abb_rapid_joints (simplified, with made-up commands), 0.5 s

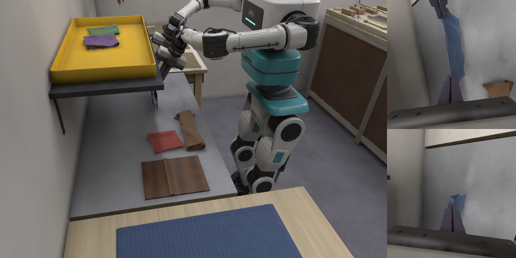R joints 79 64 -91 115 -124 63 -29, 528 -277 148, 50 4 -86, -86 2 -50, 2. L joints 86 0 -99 85 56 -76 0, 533 -88 147, 50 -7 -86, -86 1 -50, 2. Torso joints 403. Base. Camera 657 1172 756, -19 -80 -56, -97 22 1
T_ROB_R: MoveAbsJ [78.6,63.6,-91.1,115.4,-124.4,63.1,-29.1], v10, fine, tool0;
T_ROB_R: g_MoveTo 2.3;
T_ROB_L: MoveAbsJ [85.7,0.2,-99.3,84.8,55.9,-75.5,0.2], v10, fine, tool0;
T_ROB_L: g_MoveTo 2.4;
Set_torso [402.9];
Set_base [0.0,0.0,0.0];

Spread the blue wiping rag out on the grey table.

T_ROB_R: MoveAbsJ [73.1,64.2,-92.9,116.3,-132.0,58.5,-25.3], v100, fine, tool0;
T_ROB_R: g_MoveTo 0.0;
T_ROB_L: MoveAbsJ [81.7,0.4,-102.7,86.7,49.6,-73.6,4.7], v100, fine, tool0;
T_ROB_L: g_MoveTo 0.0;
